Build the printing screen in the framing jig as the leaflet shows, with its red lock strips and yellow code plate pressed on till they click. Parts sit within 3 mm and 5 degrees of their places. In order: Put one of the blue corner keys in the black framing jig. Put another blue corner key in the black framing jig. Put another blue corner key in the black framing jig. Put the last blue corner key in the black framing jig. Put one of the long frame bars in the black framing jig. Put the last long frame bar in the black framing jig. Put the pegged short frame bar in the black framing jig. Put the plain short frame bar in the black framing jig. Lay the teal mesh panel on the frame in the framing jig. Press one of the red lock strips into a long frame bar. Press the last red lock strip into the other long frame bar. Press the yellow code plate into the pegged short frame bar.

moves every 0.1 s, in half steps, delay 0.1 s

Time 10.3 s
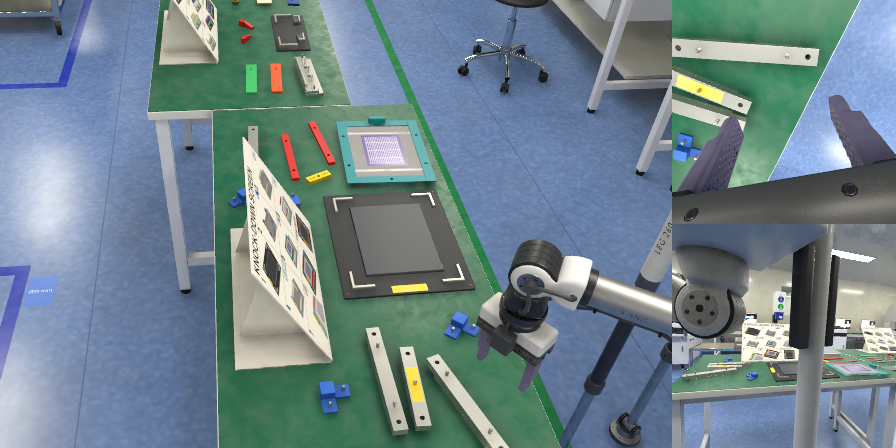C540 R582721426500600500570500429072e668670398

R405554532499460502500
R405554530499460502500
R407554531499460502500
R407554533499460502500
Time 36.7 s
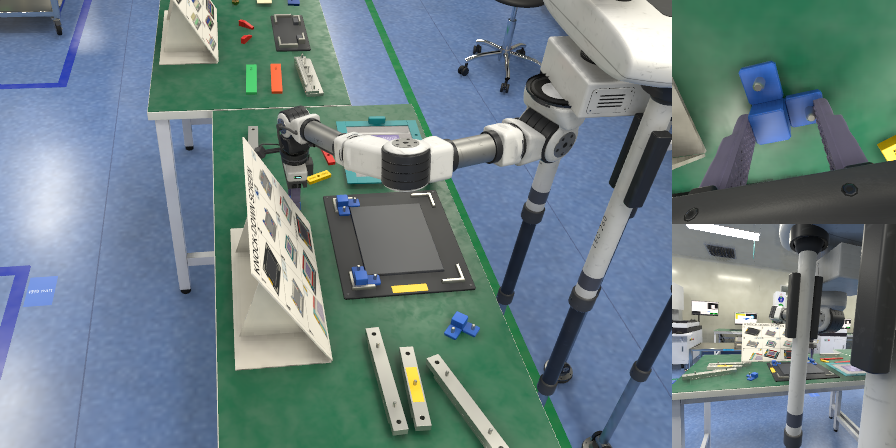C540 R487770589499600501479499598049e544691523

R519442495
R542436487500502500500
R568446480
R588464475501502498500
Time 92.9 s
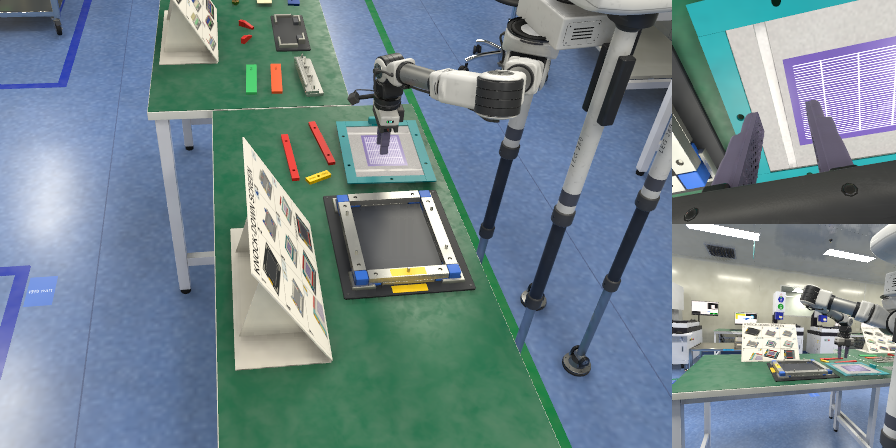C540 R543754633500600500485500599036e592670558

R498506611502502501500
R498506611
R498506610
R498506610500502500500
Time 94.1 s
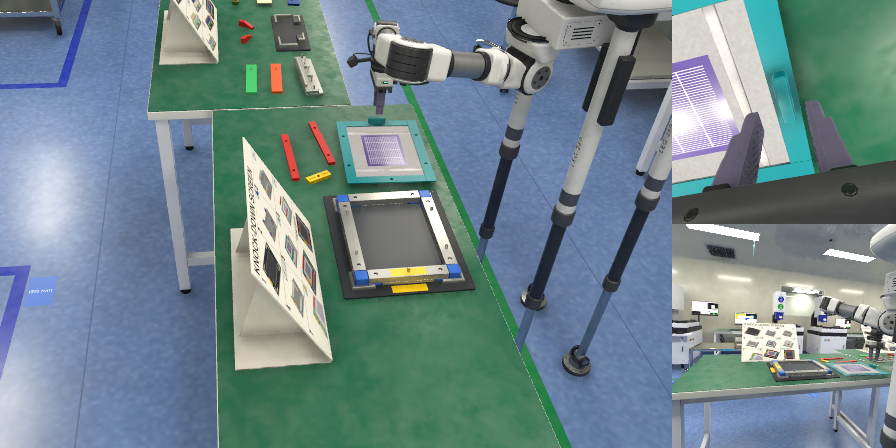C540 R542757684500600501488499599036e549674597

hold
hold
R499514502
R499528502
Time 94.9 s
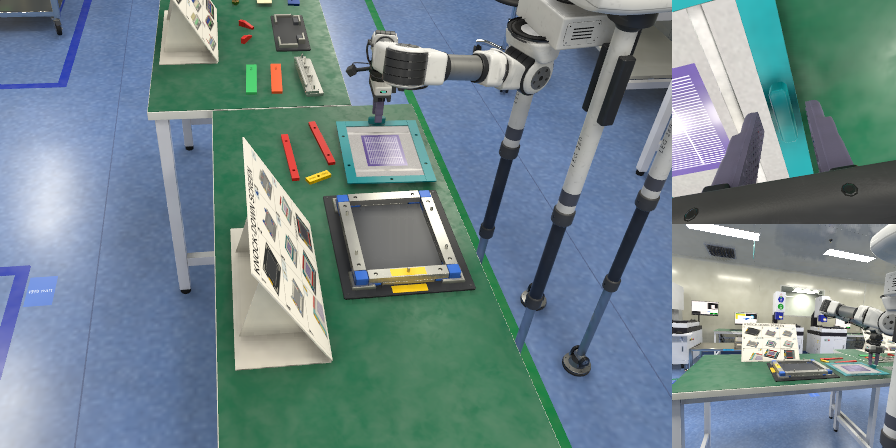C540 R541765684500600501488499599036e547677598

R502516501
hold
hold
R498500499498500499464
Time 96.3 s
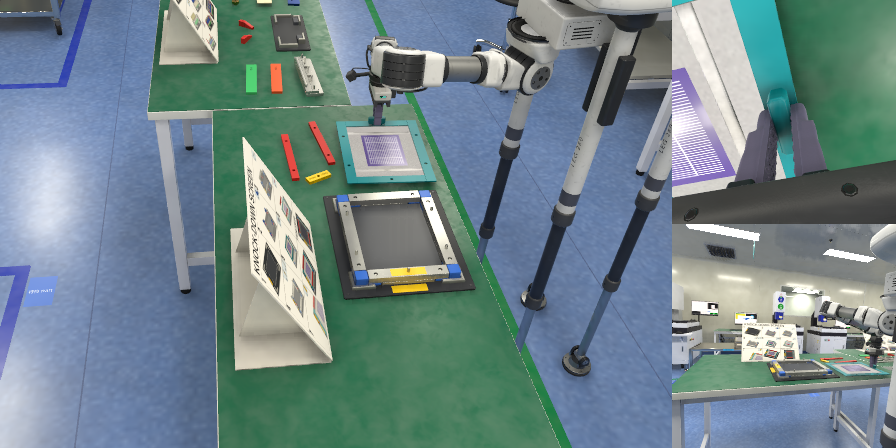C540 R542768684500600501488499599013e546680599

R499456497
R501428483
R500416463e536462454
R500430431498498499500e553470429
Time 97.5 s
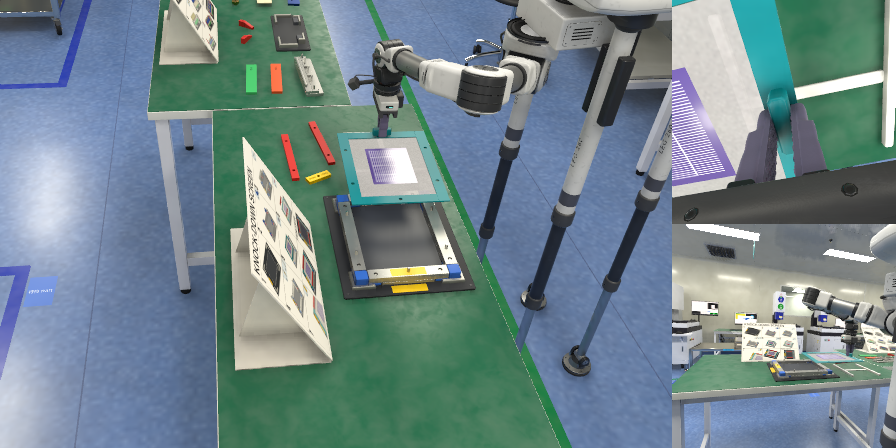C540 R542750638499600501486498599013e584670563

R502498384
R503500382498498499500
R502502384
R501506386
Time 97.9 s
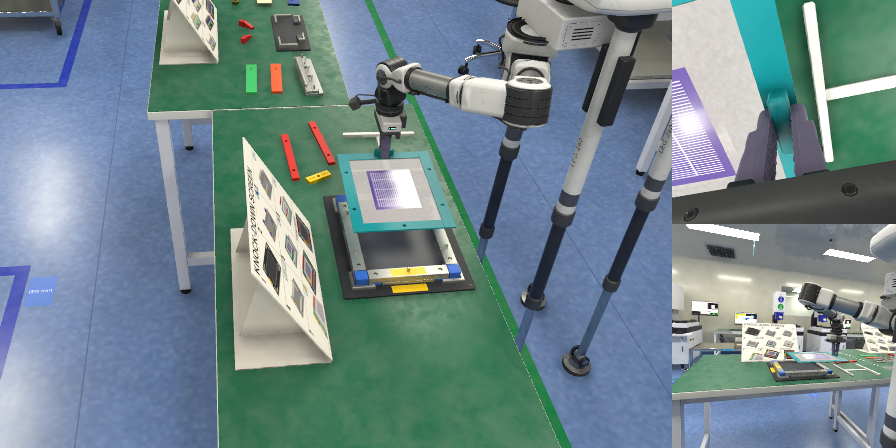C540 R543750613499600502486498599013e605671554

R503512393498498499500
R502524421
R500532452497498501500
R499524480
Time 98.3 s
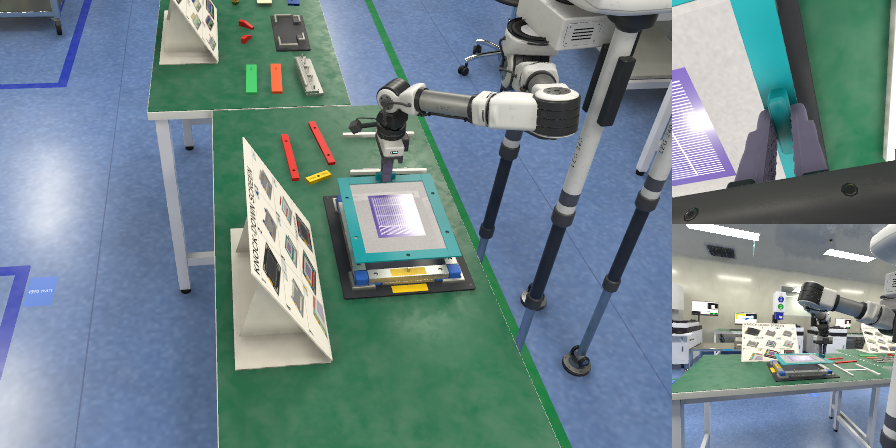C540 R543754594499600502485498599013e620674551

R500508494
Re498504499
R500498500498500499500
hold
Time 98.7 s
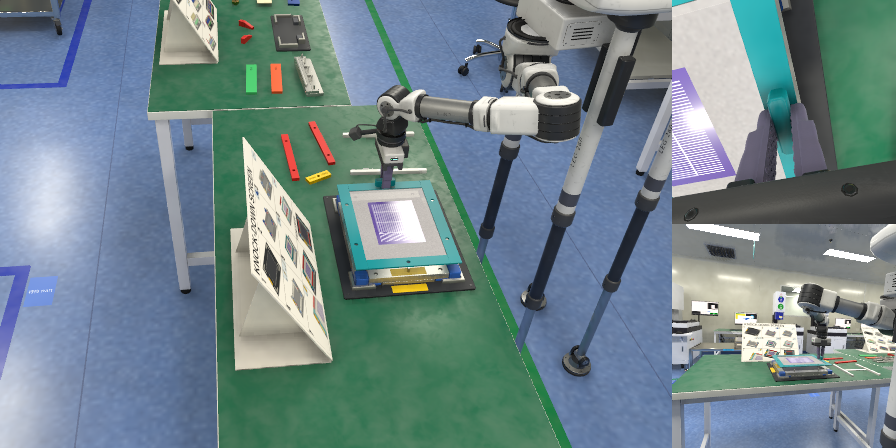C540 R543756593499600501484499599013e620676550

R502500501
R504504502496500498500
R504508502
R502512501
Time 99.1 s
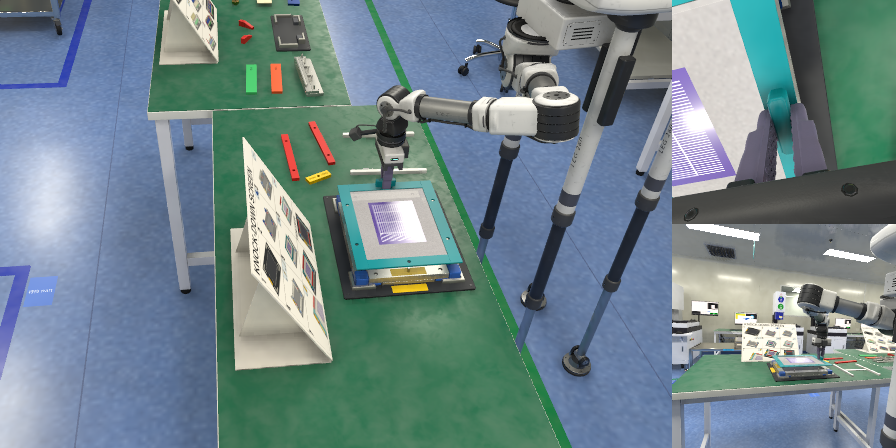C540 R544756593500600500484500599013e620676550

R500516500
R500516500
R500516500
R500514500
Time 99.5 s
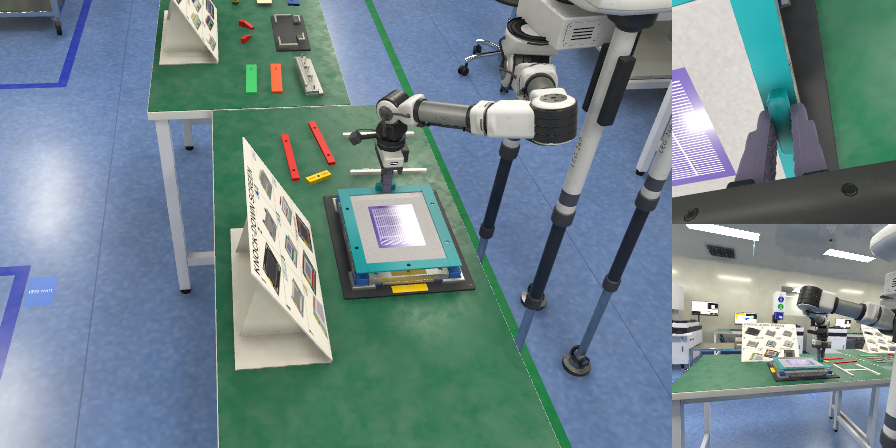C540 R544760593500600500484500599013e619677550

R500514500
R500512500
R500510500
R500506500
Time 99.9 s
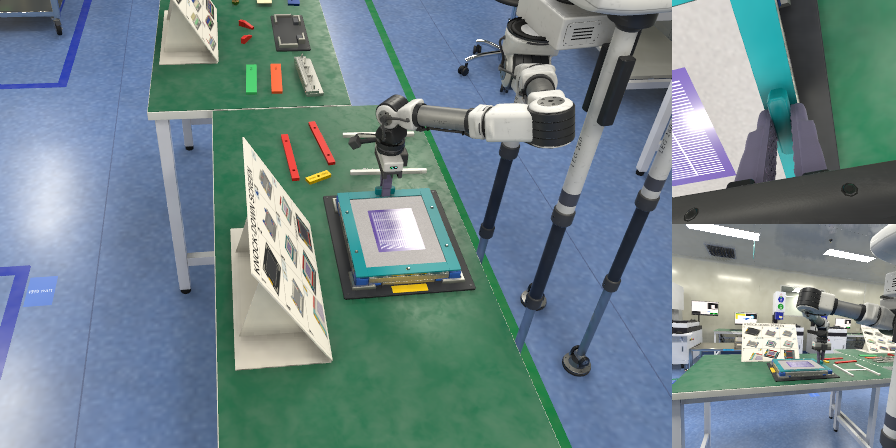C540 R544763593500600500484500599013e618679549

R500504500500500500515
hold
hold
R500502500498500499500
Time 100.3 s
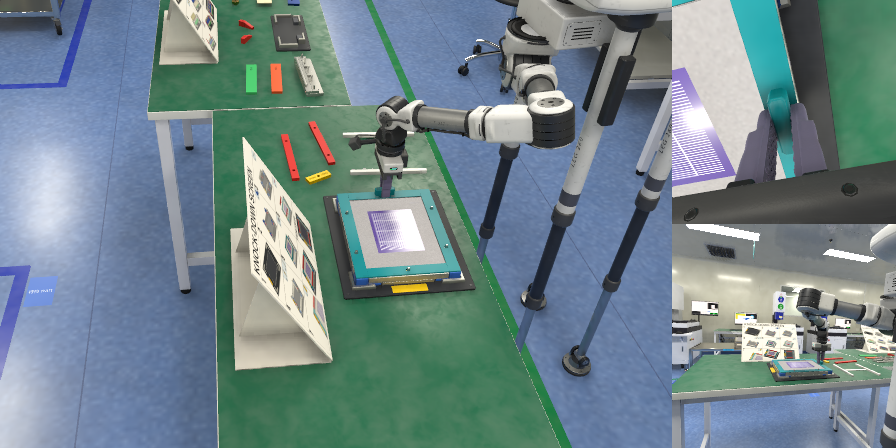C540 R544763593499600500484500599017e619680549

R500500500
hold
hold
hold
R500482500
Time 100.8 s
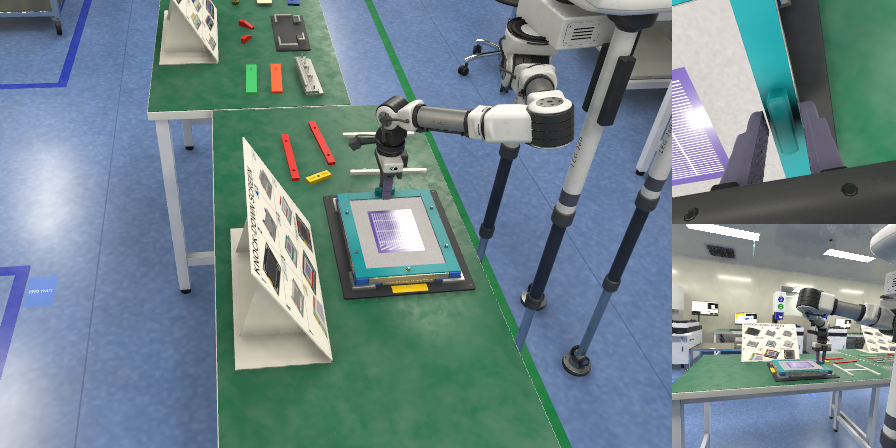C540 R544763593500600500484500599028e618679549

R497462501500502500514
R492448510500514500500
R484448524500526500500
R474458543500534500500
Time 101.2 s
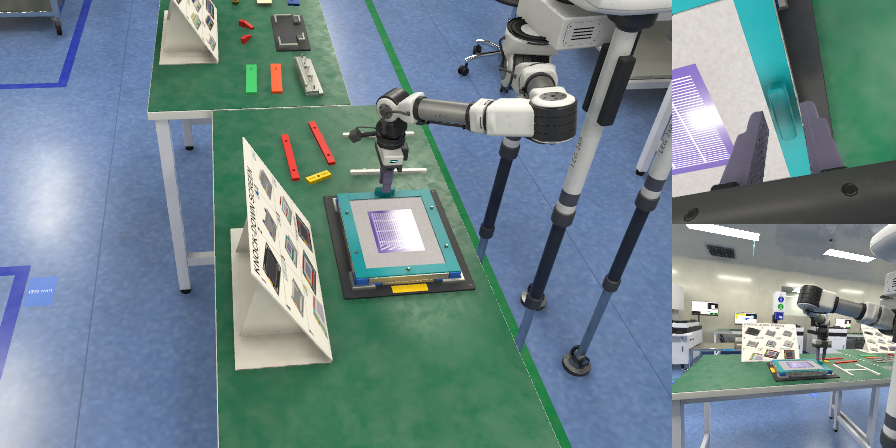C540 R543757594499600499488500599029e618676550

R463474558501536498500
R457488567501538498500
R456496571500538500500
R456498571502538501500
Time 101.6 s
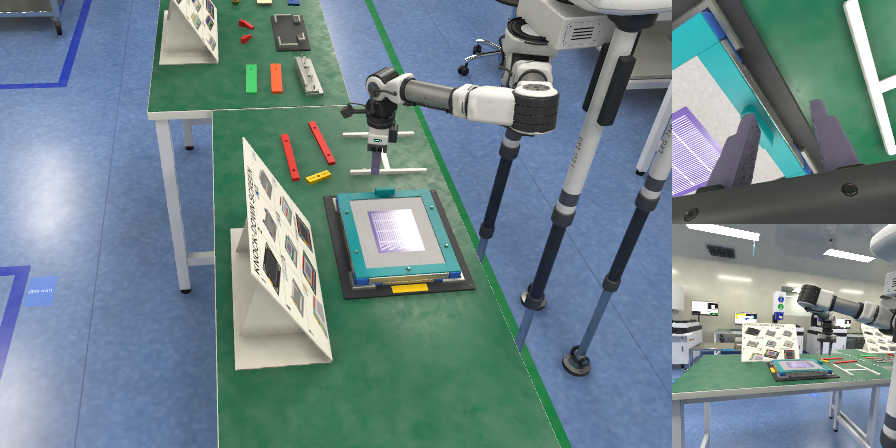C540 R536751605500600499513501599042e607674552

R456500571502538501500
R456500571500538500500
R456500571500538500500
R455500568500538500500
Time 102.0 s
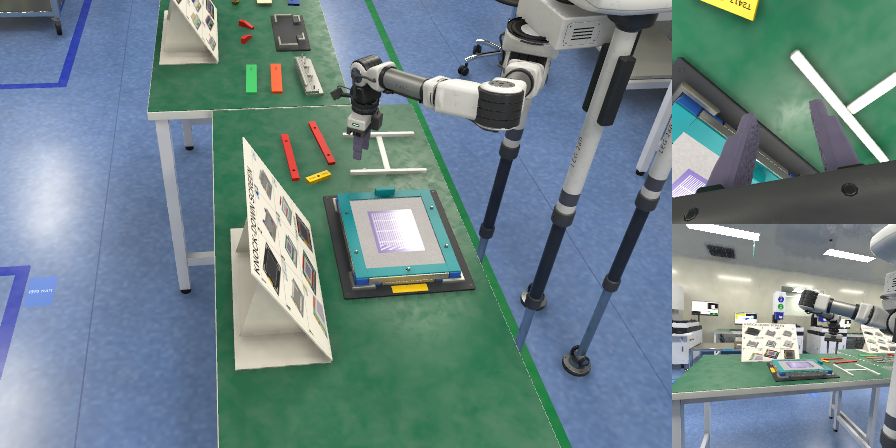C540 R527750619500600500540500592042e590675558

R457502569502538501500
R456500571502538501500
R456500571501536503500
R456500571499538502500
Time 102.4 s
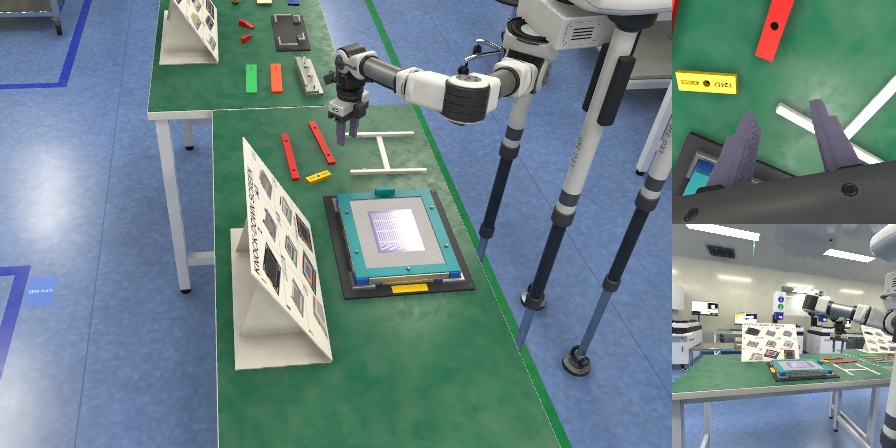C540 R518750634500600500564500577042e575677566

R457502569500538500500
R457504569500538500500
R457510567500538500500
R462528560502538501500
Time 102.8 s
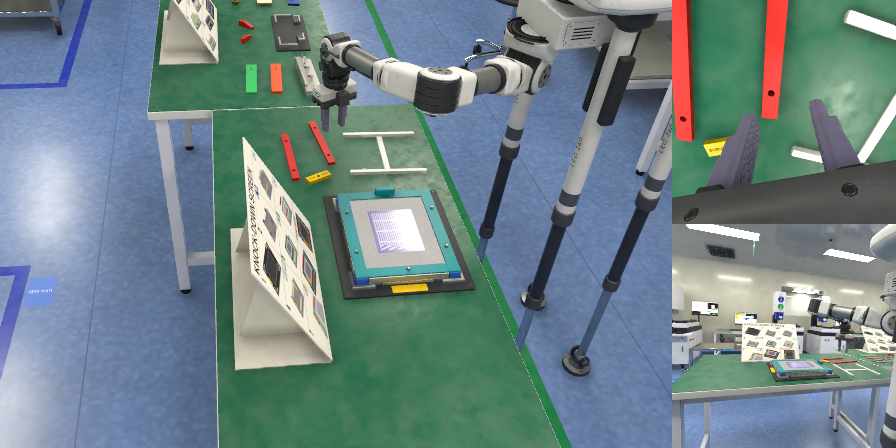C540 R509751648500600500582500557042e562680577

R469544550502536501500
R481546531500528500500
R492536514500520500500
R498520504
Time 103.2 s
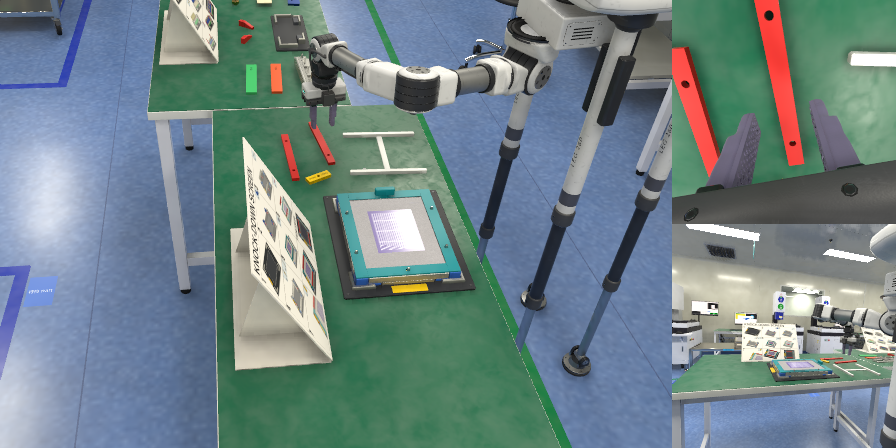C540 R502758659500600501594500535042e553685586

hold
hold
hold
R501514498
R501528498499500502500
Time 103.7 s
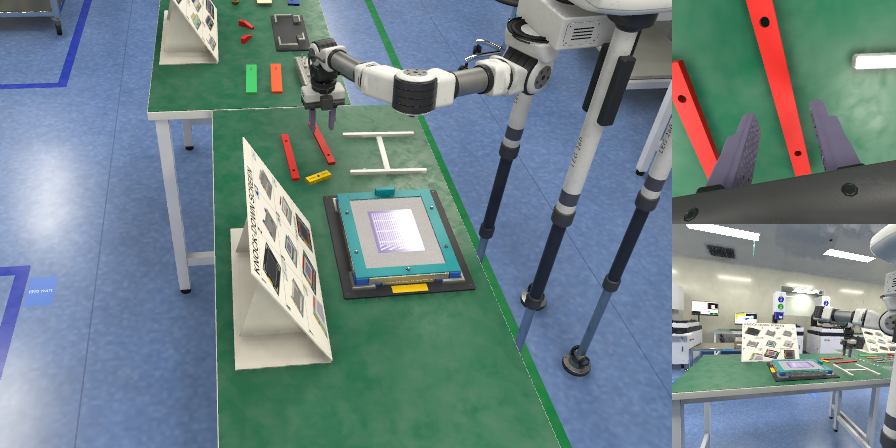C540 R502761659500600501595500531042e553687586

R501536498
R500536500
R500534500
R500528500
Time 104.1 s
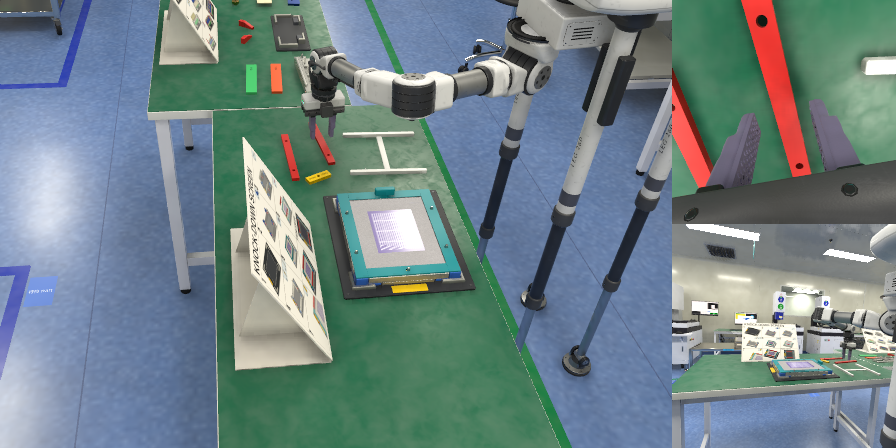C540 R502767659499600500595501531042e552690586

R500518500
R500512500
hold
hold
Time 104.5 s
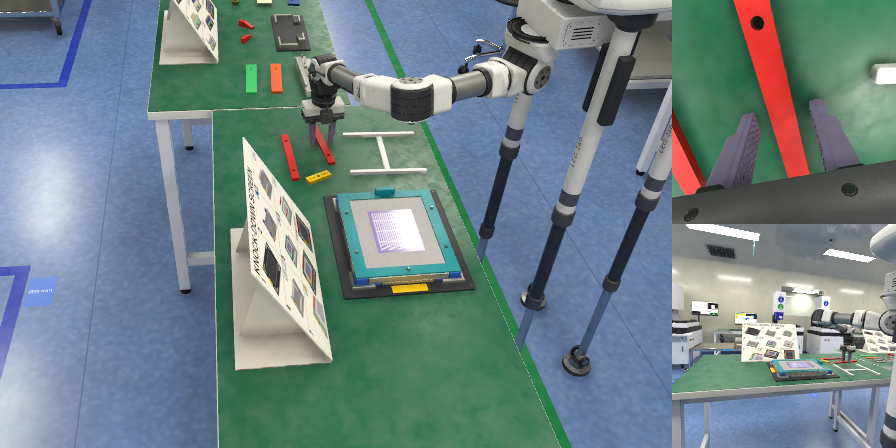C540 R502772659499600500595501531042e552692587

R500500500500500500466
hold
hold
hold
hold
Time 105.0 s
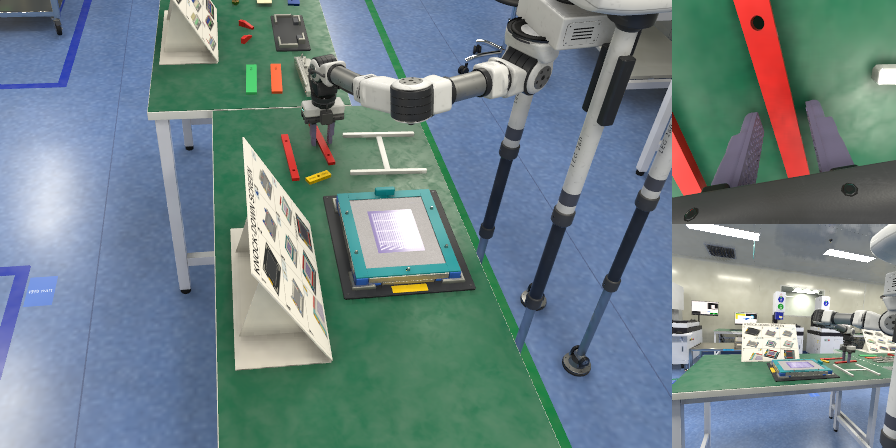C540 R502772659499600500595501531029e552692587

hold
hold
hold
R500480500
R501456498
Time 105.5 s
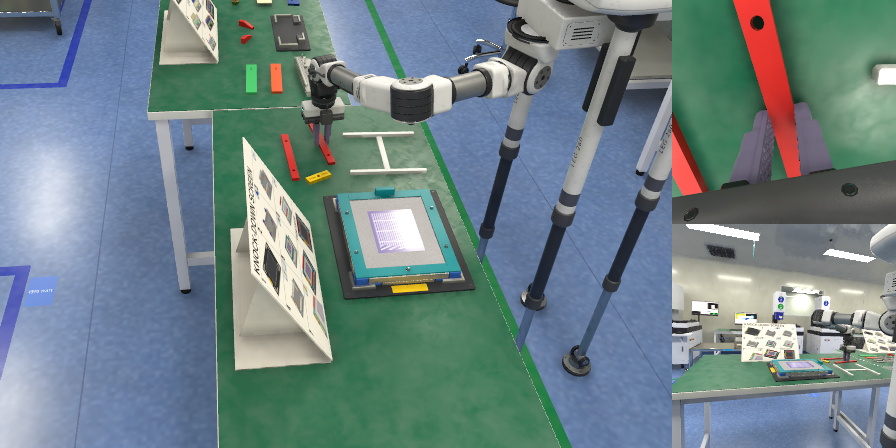C540 R502772659499600500595500531019e552692587

R502428490500502500500e512468487
R505412478500504500500e520464478
R509416452500504500500e536462461
R513434425500504500500e550464447
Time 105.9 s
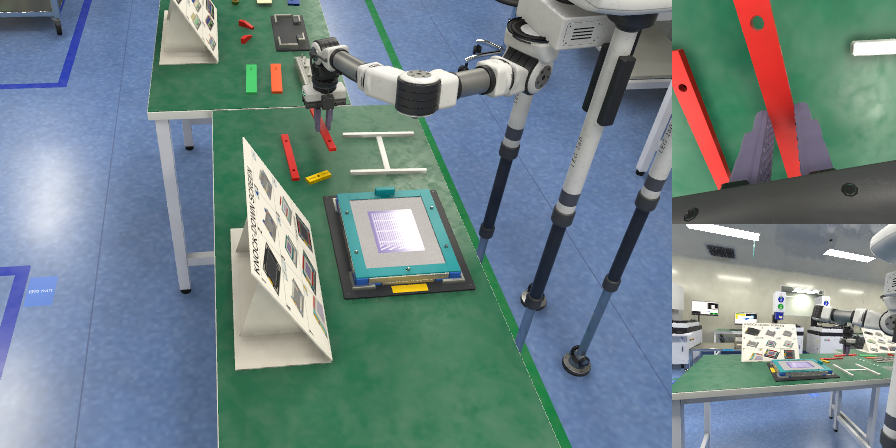C540 R503757656499600501596501529019e554686584

R520464404501504498500
R522486394501504498500
R521498390500504500500
R521500390500504500500
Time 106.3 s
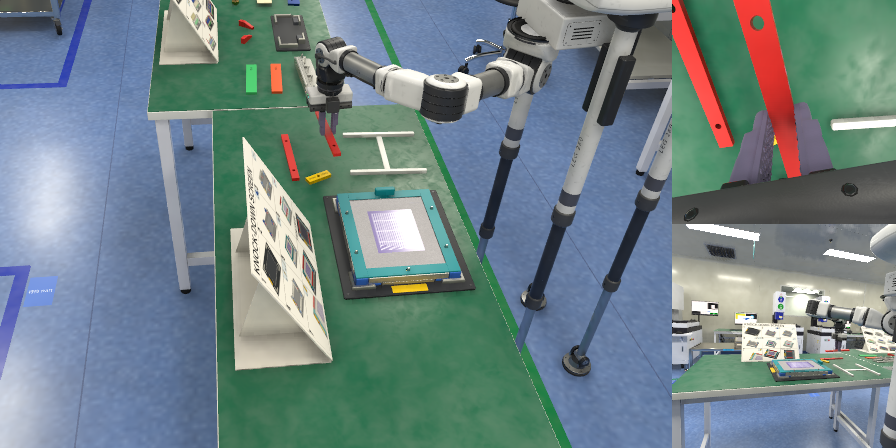C540 R507750636499600501596501526019e566681572

R522500388498504499500
R522500388499504497500
R521500390498504499500
R521500390500504500500
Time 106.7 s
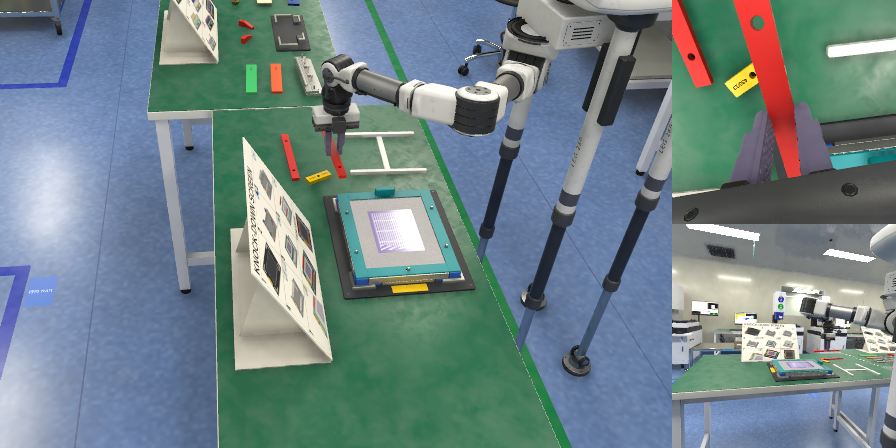C540 R511750613499600501597501523019e582681561

R523500391500504500500
R523500391500504500500
R521500390498504499500
R521500390498504499500
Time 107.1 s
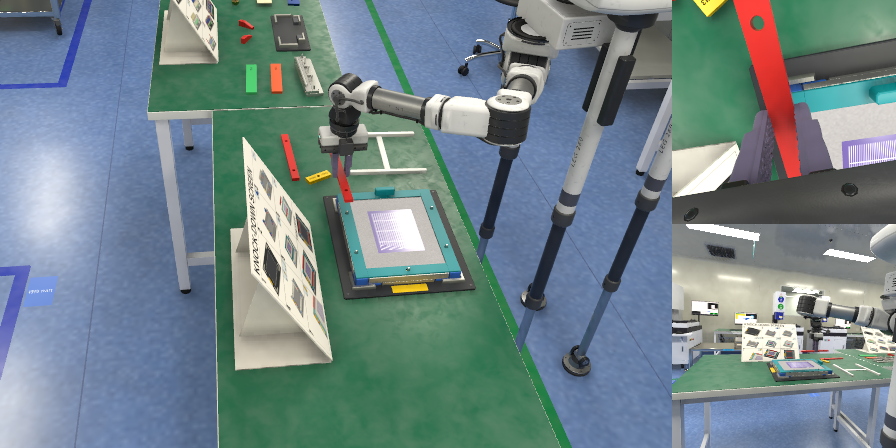C540 R516750590499600501598501520019e597682554

R521500390
R521504390500504500500
R522516394500504500500
R520528404500504500500
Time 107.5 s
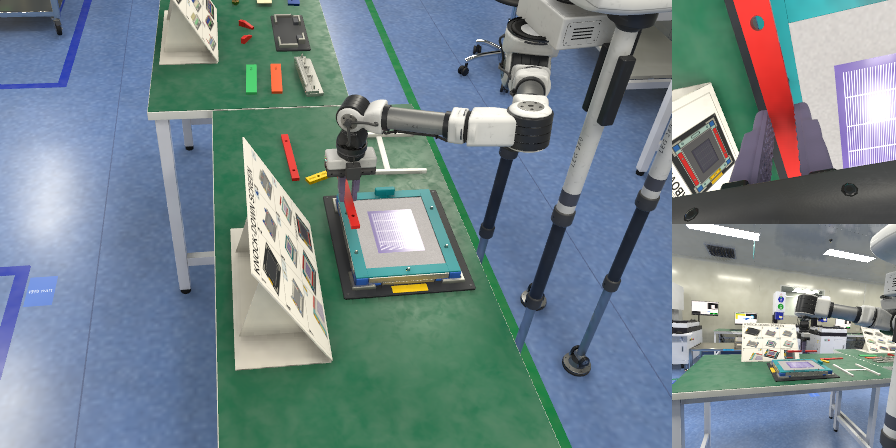C540 R520750567499600501598501518019e608683550

R513538436
R507542468498502499500
R502528490
R499510497
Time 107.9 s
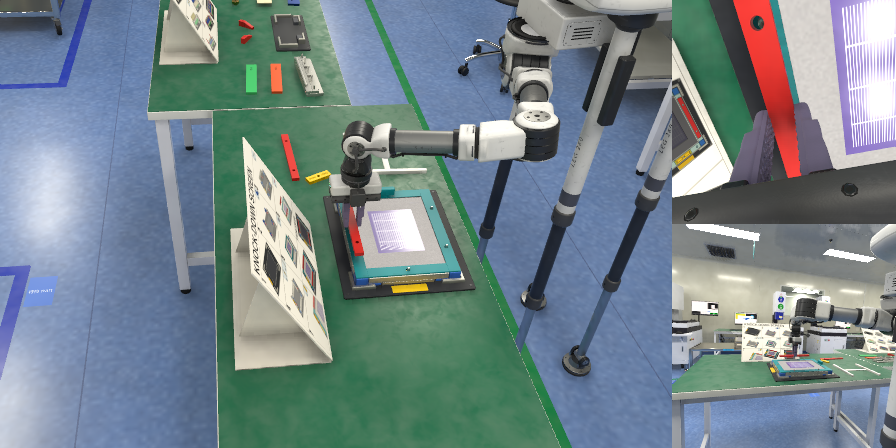C540 R523758555499600500599501516019e612687549

hold
hold
R502504501
R502508501
R502514501
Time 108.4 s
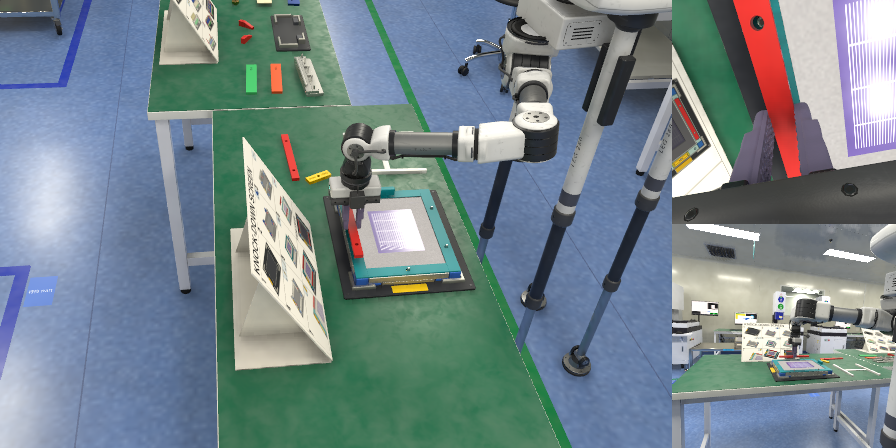C540 R523759555499600500599501516019e612688549

R500516500
R500518500
R500516500
R500514500e503516499
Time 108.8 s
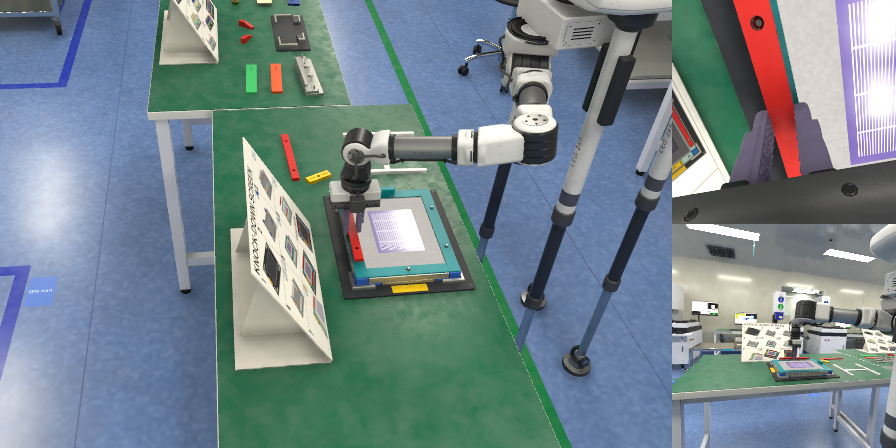C540 R523762555499600500599501516019e612689549

R500510500
R500510500
hold
R500502500
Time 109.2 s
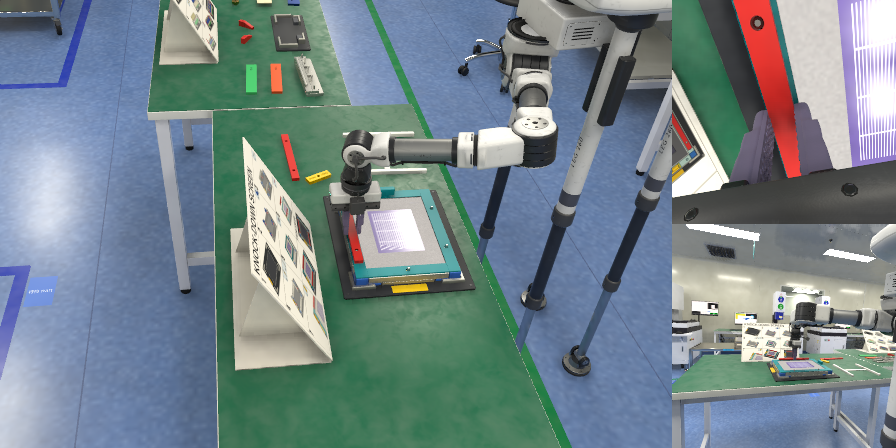C540 R523763555499600500599501516019e612691549

R500494500
hold
R500492500
hold
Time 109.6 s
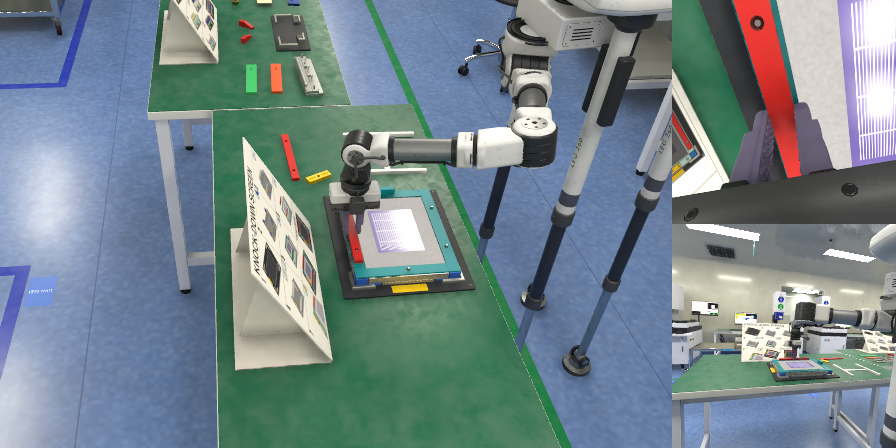C540 R523763555499600500599501516019e612691549

hold
hold
R502502501
R502506501500500500515
R500504500500500500513
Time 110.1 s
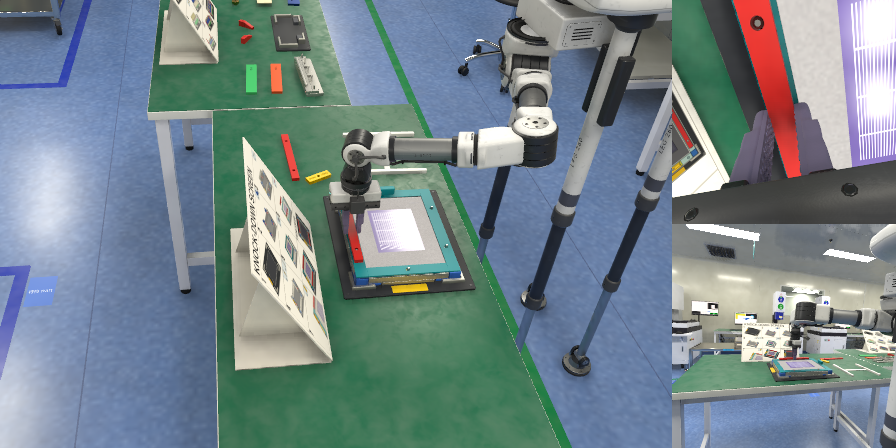C540 R523763555499600500599501516019e612691549

R500502500
hold
hold
hold
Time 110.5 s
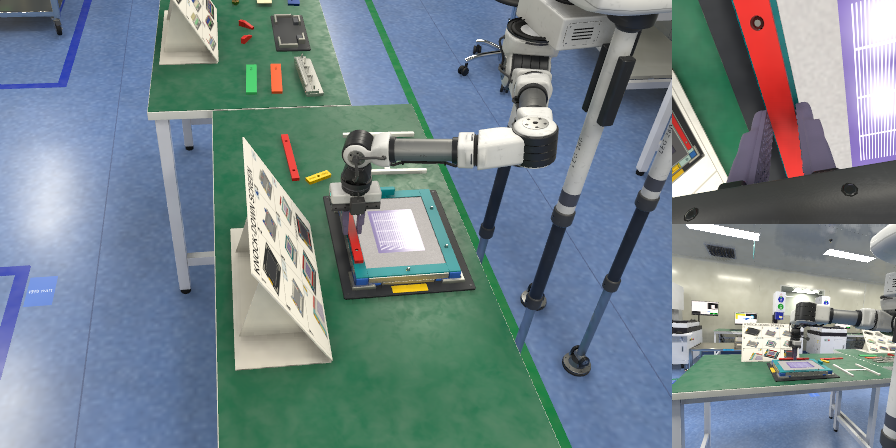C540 R523763555499600500599501516021e612691549

R500498500
R500482500
R498464504500500500510
R490446520
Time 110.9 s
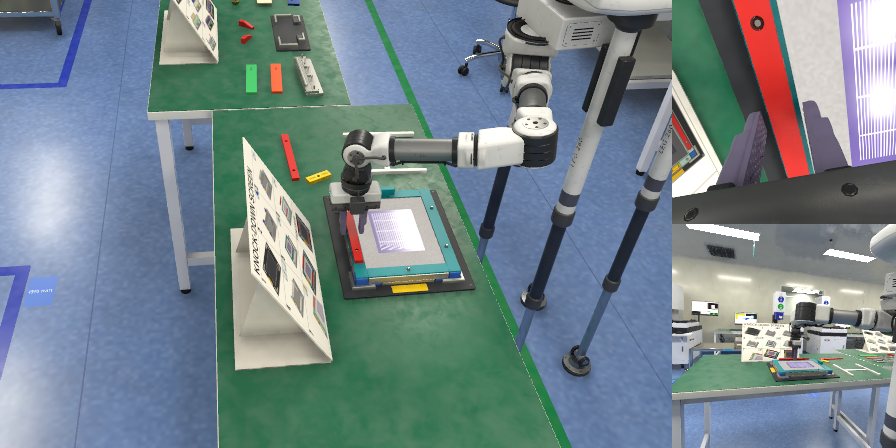C540 R523762555499600500599501516032e613690549

R480442539
R466456566500498500500
R458478587
R452492597
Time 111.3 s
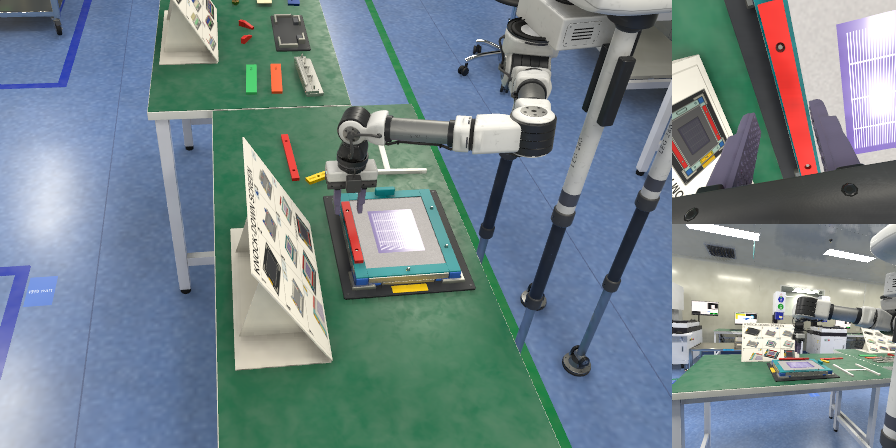C540 R519751563499600500599501516042e609685550

R452498597501498498500
R452500597
R454500598500498500500
R454500598
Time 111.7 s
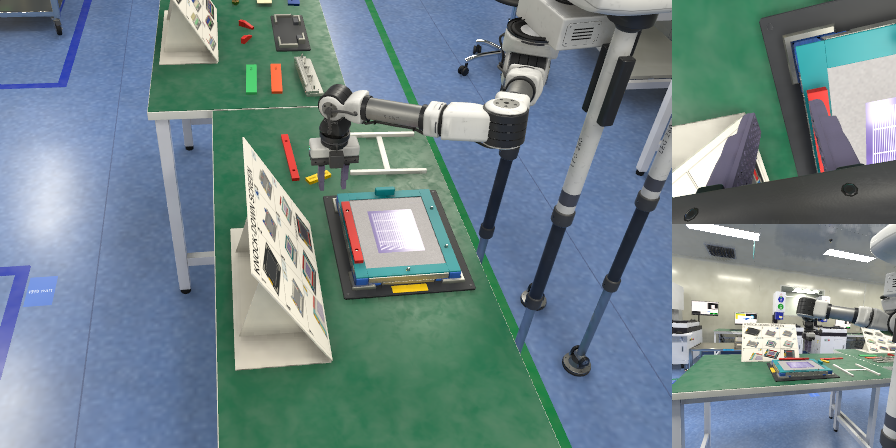C540 R509750583500600500598500518042e594684554

R454500598502498501500
R451500599502498501500
R451500599
R452500597
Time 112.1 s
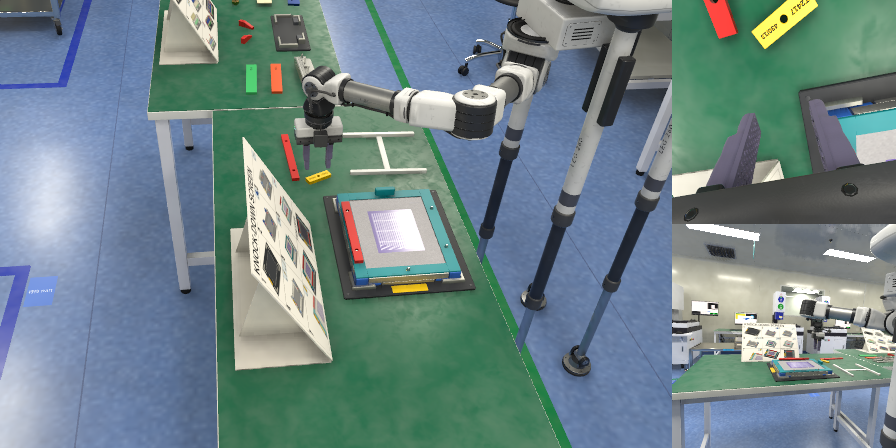C540 R499750603500600501598500519042e579684562

R454500598500498500500
R454502598
R454506598499498502500
R457522590
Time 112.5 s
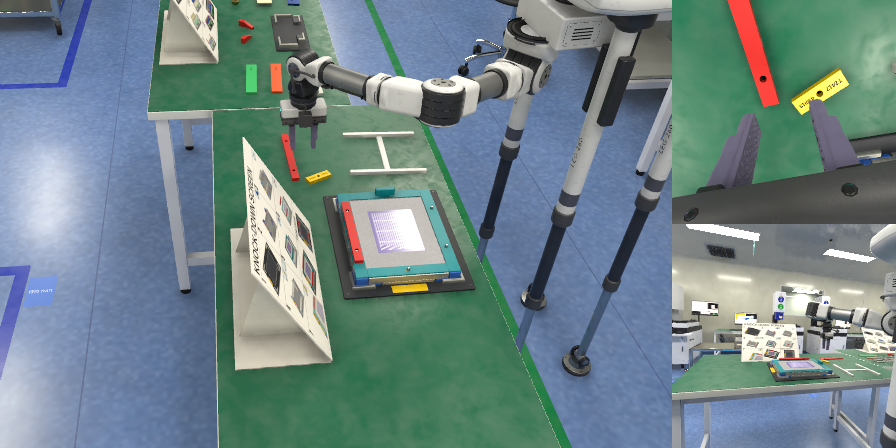C540 R489750624500600501598500520042e564684574

R462540577
R476548548502498501500
R488544523
R498528506
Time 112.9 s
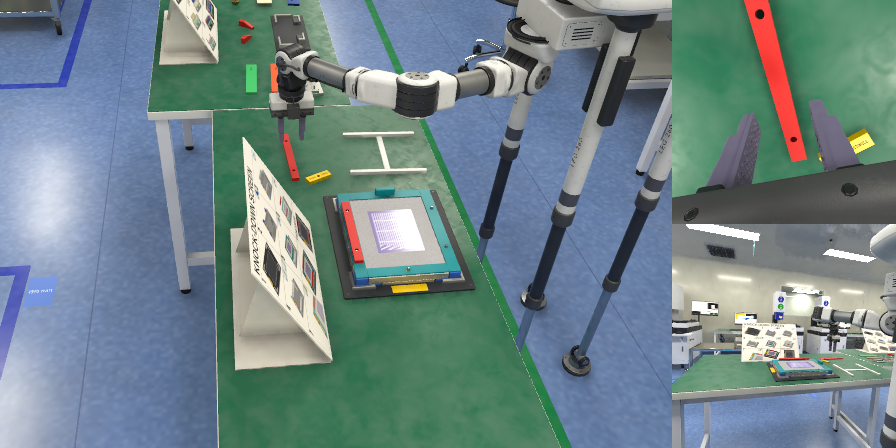C540 R482757639500600501598500521042e553689585

hold
hold
hold
hold
R496522498
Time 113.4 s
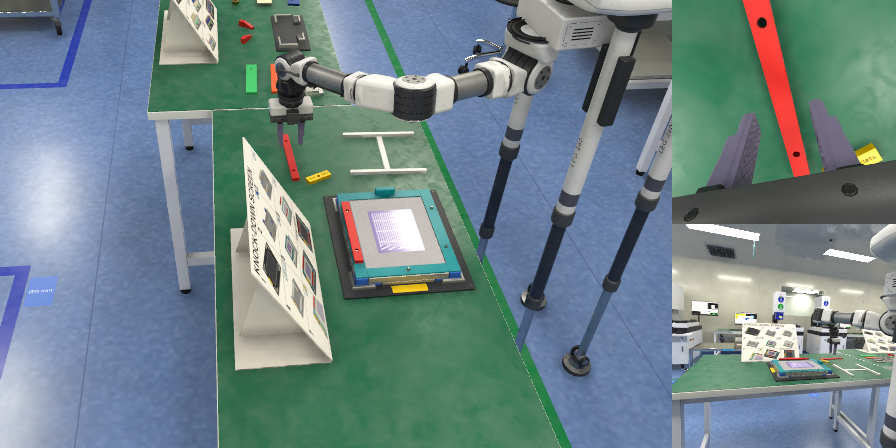C540 R481761640499600501598500522042e553690586

R496544498498500499500
R498552499
R500544500
R500528500
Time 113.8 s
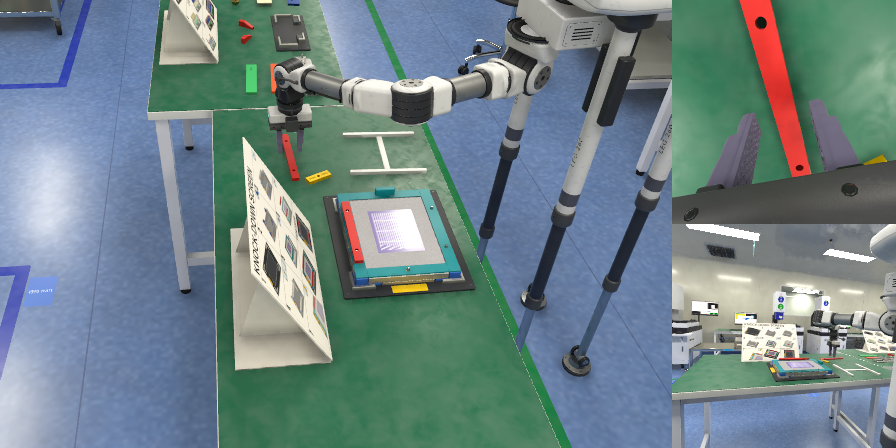C540 R481768640500600500598500522042e552694587

R500514500
R500504500
hold
R500500500500500500466
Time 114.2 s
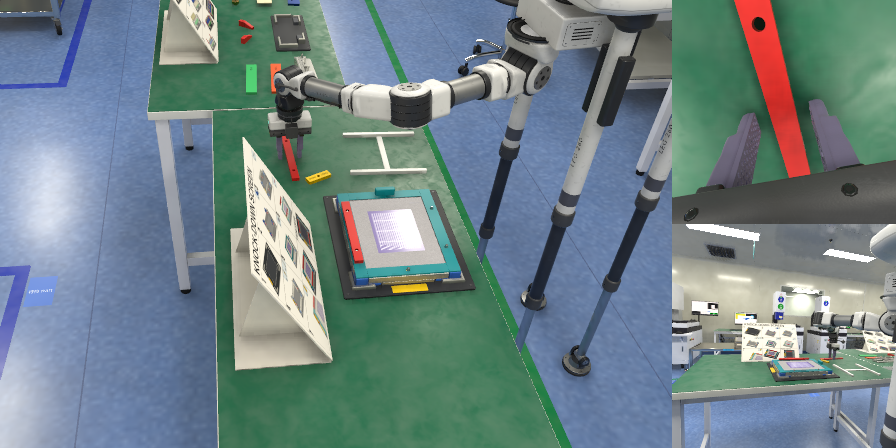C540 R481772640500600500598500522042e552696587

hold
R500502500
hold
hold
hold
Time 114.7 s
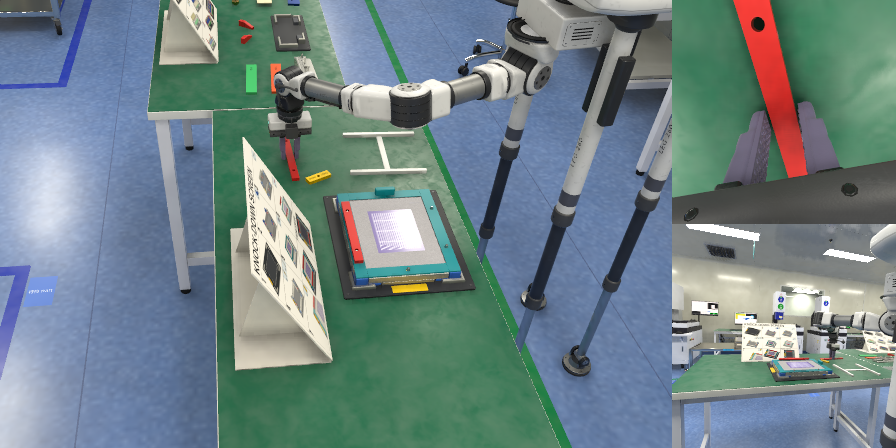C540 R481772640500600500598500522020e552696587

hold
hold
R500478500
R501454498
R507424492
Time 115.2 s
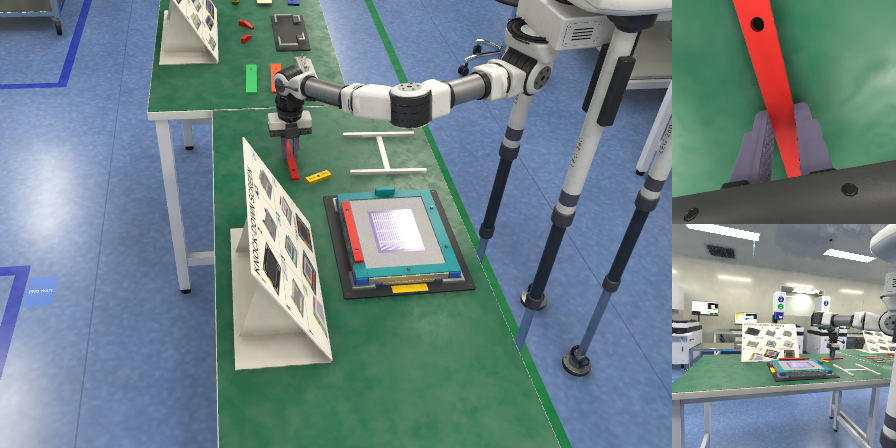C540 R481771640500600500598500522019e552695587

R519410484
R542416465500502500500
R562436448
R579466435
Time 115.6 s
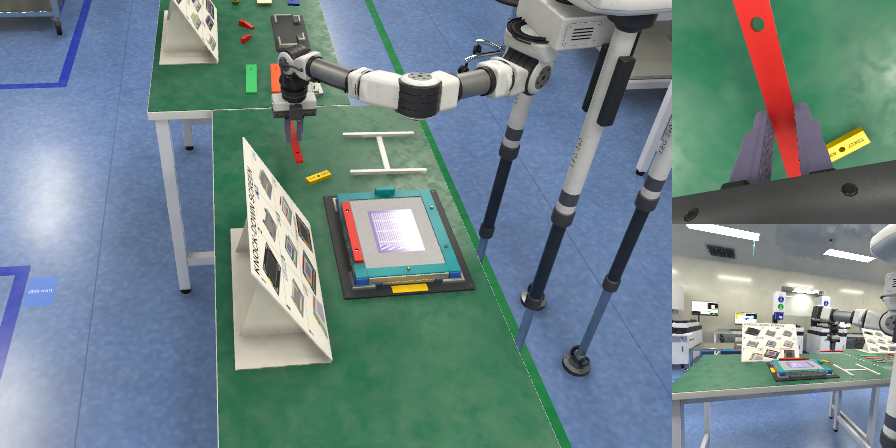C540 R485754637499600500598501521019e556686582

R587488430
R590500427501502498500e589498426
R590500427
R590500427
